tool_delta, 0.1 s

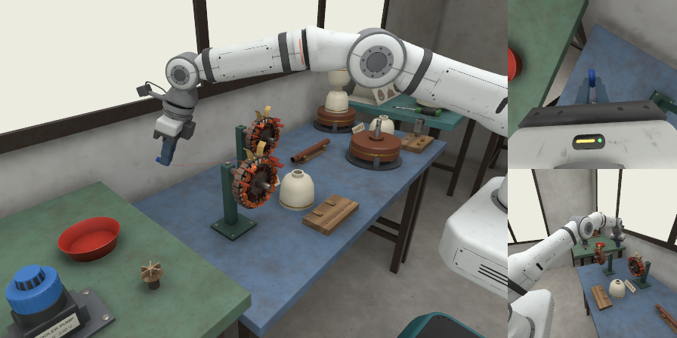R -220 345 716, -34 94 7, 18 -1 98, 11. Base. Camera 1267, -1 47 88, 100 2 0

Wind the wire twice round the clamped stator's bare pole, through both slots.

R502484504501501498490 B500500500
